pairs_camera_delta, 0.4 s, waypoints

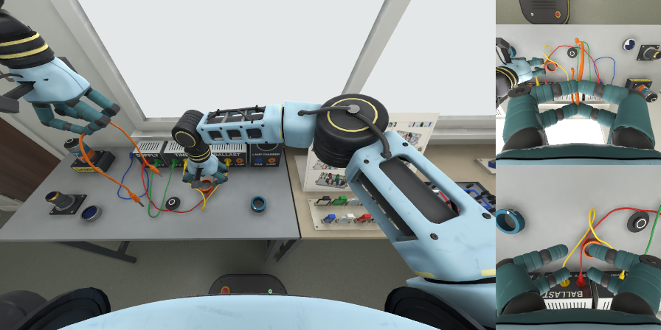R -129 56 548, -1 62 79, -100 0 -1, 23, tips 19 -20 109, 19 20 109, -19 20 109, -19 -19 109. L -317 -70 347, 0 62 79, -100 0 0, 0, tips 19 5 107, 19 -6 107, -19 -7 108, -19 5 108. Base. Head 0 52. Camera 592, 0 -62 -79

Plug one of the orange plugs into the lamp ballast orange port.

R: position x=-4 y=+0 z=+1 rotation rx=-0.1 ry=+0.3 rz=-0.3 grip=+1 thumb thumb_x=+0 thumb_y=-1 thumb_z=+0 index index_x=+0 index_y=+0 index_z=+0 middle middle_x=+0 middle_y=+0 middle_z=+0 ring ring_x=+0 ring_y=+0 ring_z=+0 | L: position x=-5 y=+1 z=+2 rotation rx=-0.1 ry=+0.3 rz=-0.3 thumb thumb_x=+0 thumb_y=-13 thumb_z=-11 index index_x=+0 index_y=+18 index_z=-19 middle middle_x=+0 middle_y=+20 middle_z=-20 ring ring_x=+0 ring_y=-19 ring_z=-20 | base forward=+0 left=+2 turn_left=+0.0 | head pan=-0.1 tilt=+0.0
